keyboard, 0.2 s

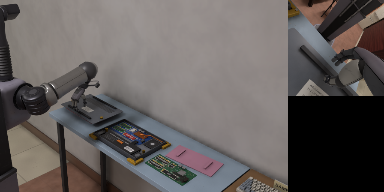R -330 916 1780, 15 98 14, -71 20 -68, 36, tips 12 15 104, 20 63 105, 5 63 105, -8 34 56. Base. Camera 991, 1 43 90, 100 -3 0

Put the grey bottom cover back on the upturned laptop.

B 0 19 0.5
